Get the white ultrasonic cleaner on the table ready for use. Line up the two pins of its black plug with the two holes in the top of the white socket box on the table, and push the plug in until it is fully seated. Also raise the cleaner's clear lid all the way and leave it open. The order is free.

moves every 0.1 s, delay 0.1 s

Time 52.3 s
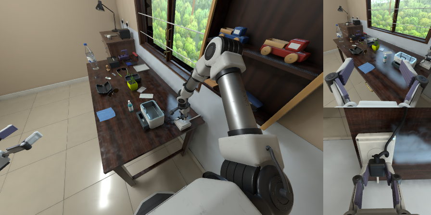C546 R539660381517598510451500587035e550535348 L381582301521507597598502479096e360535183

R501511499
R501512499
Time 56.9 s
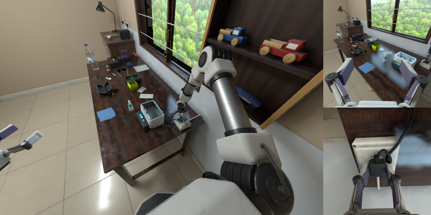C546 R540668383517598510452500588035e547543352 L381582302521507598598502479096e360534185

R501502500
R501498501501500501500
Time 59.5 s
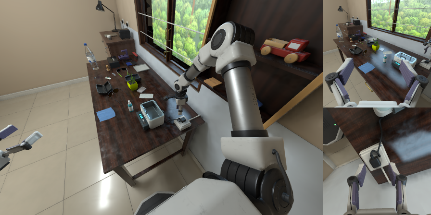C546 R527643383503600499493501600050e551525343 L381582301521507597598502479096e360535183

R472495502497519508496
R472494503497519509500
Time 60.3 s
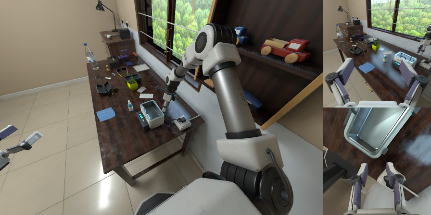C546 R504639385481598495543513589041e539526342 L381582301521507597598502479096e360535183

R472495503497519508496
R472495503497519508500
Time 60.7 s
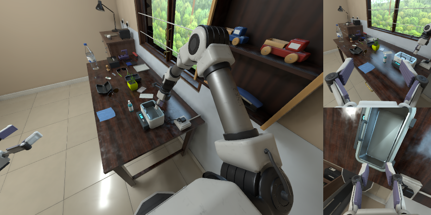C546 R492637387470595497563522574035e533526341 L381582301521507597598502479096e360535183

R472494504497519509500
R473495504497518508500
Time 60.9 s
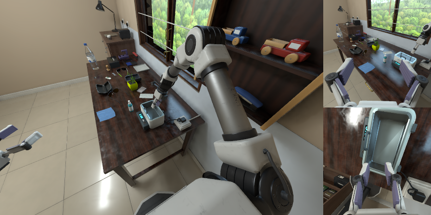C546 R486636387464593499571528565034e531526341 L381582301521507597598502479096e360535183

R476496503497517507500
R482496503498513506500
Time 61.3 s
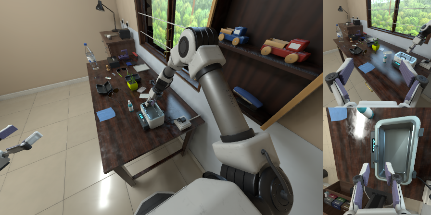C546 R477634389457590504580536548034e526526339 L381582301521507597598502479096e360535183

hold
hold
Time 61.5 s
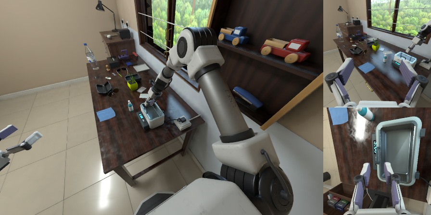C546 R476634389457590505581537545031e524526339 L381582301521507597598502479096e360535183

R502500499
hold
hold
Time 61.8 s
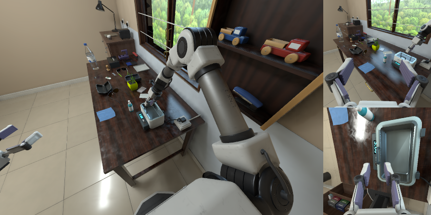C546 R476634389457590505581537545031e524527339 L381582301521507597598502479096e360535183

hold
R498505500
R495511501500500501497
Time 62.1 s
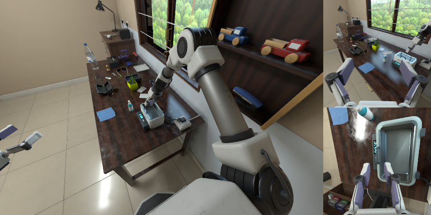C546 R476634389457590505581537545031e525527339 L381582301521507597598502479096e360535183

R492519501
R490524502500500500497
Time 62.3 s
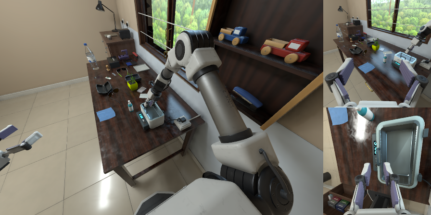C546 R474637389456590504581537545028e523528340 L381582301521507597598502479096e360535183

R490524501
R491520501
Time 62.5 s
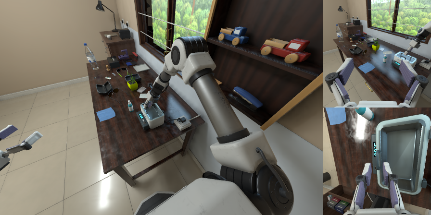C546 R472642390457590504581537545026e520532341 L381582301521507597598502479096e360535183

R493516500501500501500
R495513500
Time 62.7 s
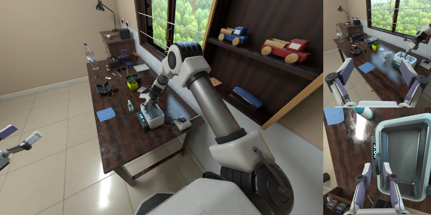C546 R470646390457590504581537545026e518536341 L381582301521507597598502479096e360535183

R498507500
R500502500
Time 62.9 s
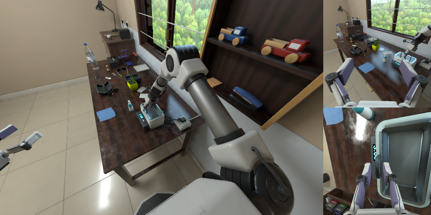C546 R469649390456590505581537545026e517539342 L381582301521507597598502479096e360535183

hold
R501499499500500500482
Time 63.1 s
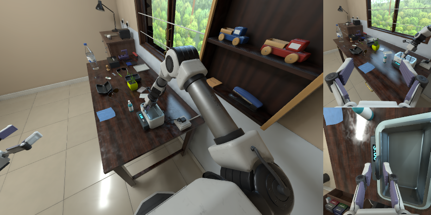C546 R469649390456590505581537545026e516540342 L381582301521507597598502479096e360535183

hold
hold
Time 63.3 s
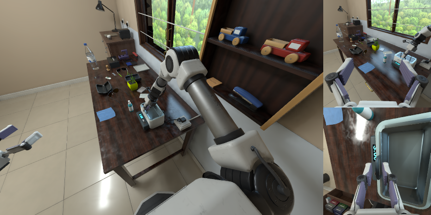C546 R469649390456590505581537545014e516540342 L381582301521507597598502479096e360535183

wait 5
R501499500
hold
hold
R503491501
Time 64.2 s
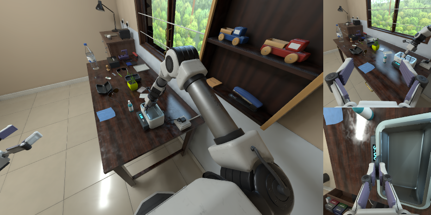C546 R469649390456590505581537545007e516540342 L381582301521507597598502479096e360535183

R506483503
R511473505
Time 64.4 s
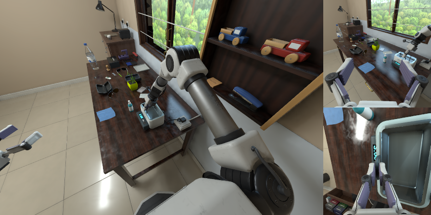C546 R469647390456590504581537545008e516539342 L381582301521507597598502479096e360535183

R516467507
R521465510
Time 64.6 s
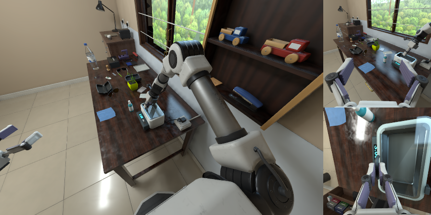C546 R471641391456590504581537545008e519535342 L381582301521507597598502479096e360535183

R526468513
R529473515
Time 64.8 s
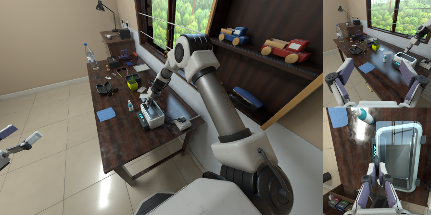C546 R475634394456590504581538545008e523531341 L382582301521507597598502479096e360535183

R532477516501500500505
R535484518
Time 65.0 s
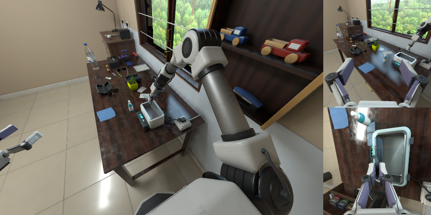C546 R481629397456590504581538544008e529528341 L382582301521507597598502479096e360535183

R537488519
R538494519
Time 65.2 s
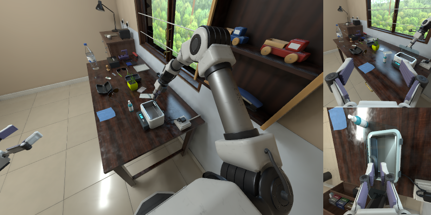C546 R487626400456590504581538545013e535527342 L381582301521507597598502479096e360535183

R537499518
R531502516
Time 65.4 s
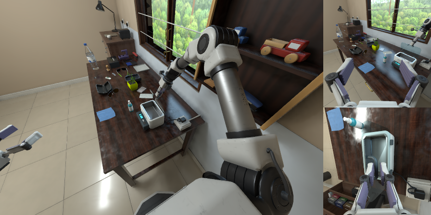C546 R494625404456590504581538545013e541527343 L381582301521507597598502479096e360535183

R524504512
R517504507
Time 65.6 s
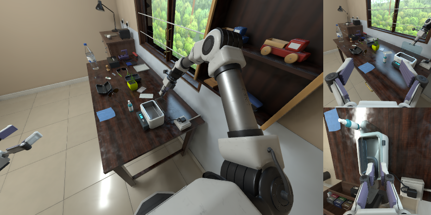C546 R500625407456590504581538545013e546529345 L381582301521507597598502479096e360535183

R512503505
hold
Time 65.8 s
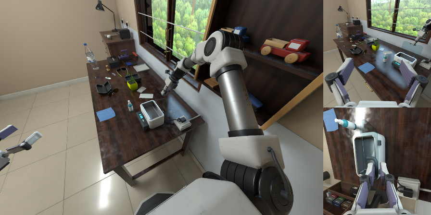C547 R503626409456590504581538545013e548531346 L381582301521507597598502479096e360535182

R503500500
hold
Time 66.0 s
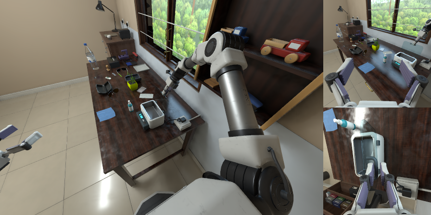C546 R504626409456590504581537545013e549531346 L381582301521507597598502479096e360535183

hold
R502497500
R503494500
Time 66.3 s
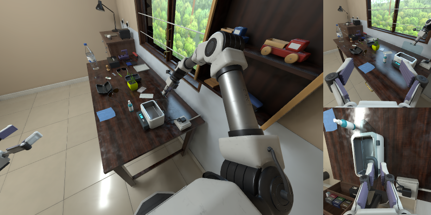C546 R504626409456590505581537545013e549531346 L381582301521507597598502479096e360535183

R503491500
R504489499500500500504
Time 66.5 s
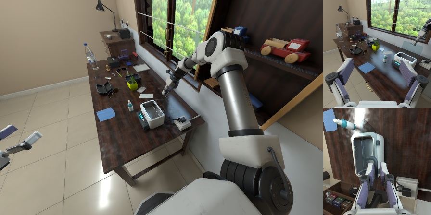C546 R504626409456590505581537545013e549531346 L381582301521507597598502479096e360535183

R507485495
R510482490501500500509
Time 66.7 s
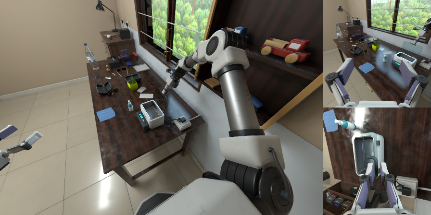C546 R505624409456590505581537545017e550530345 L381582301521507597598502479096e360535183

R512480484502500497500
R513481479504500493509
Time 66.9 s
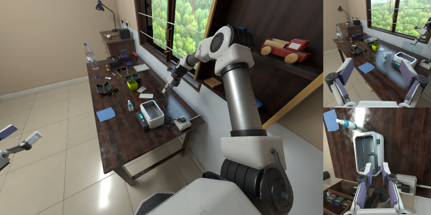C547 R506620408456590505581537545026e553527343 L381582301521507597598502479096e360535182

R513485474506500488500
R511489472507500485505
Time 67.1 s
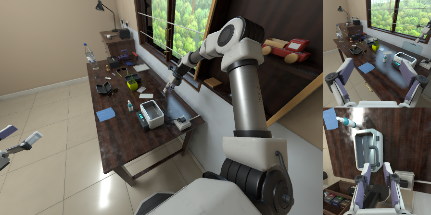C547 R509617404460591508583533546035e556521340 L381582301521507597598502479096e359535182

R509493476506500487500
R506495483505500490500
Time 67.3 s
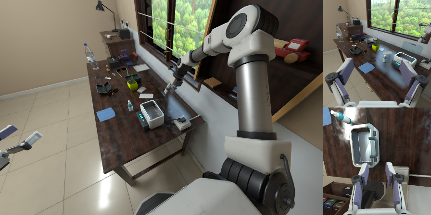C546 R511615399469594513585522547040e557515336 L381582301521507597598502479096e360535183

R504498491502500494500
hold
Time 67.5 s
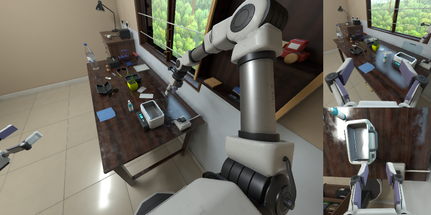C546 R513614396475595516587514548040e556512333 L381582301521507597598502479096e360535183

hold
hold
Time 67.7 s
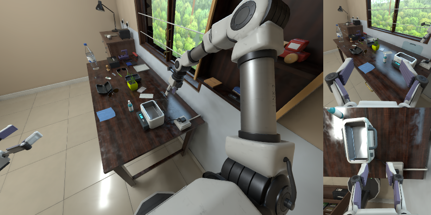C546 R513613395477596517587512548040e555511332 L381582301521507597598502479096e360535183

hold
hold
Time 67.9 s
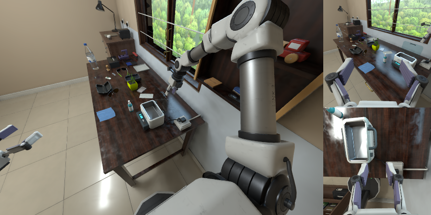C546 R513614395478596516587512548040e555511332 L381582301521507597598502479096e360535183

hold
R501499499
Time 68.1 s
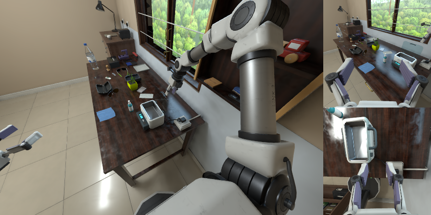C546 R513614395478596516587512548040e555511332 L381582301521507597598502479096e360535183

hold
hold
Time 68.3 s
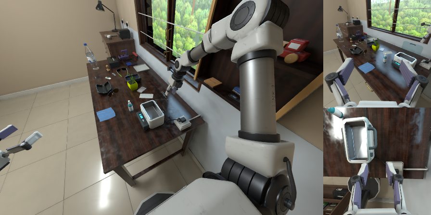C546 R513613395478596516587512548040e555511332 L381582301521507597598502479096e360535183

hold
hold
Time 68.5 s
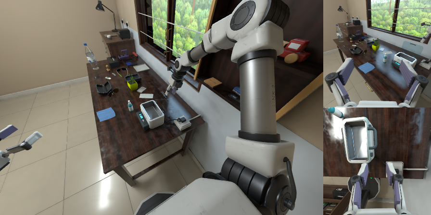C546 R513613395478596516587512548040e555511332 L381582301521507597598502479096e360535183

done
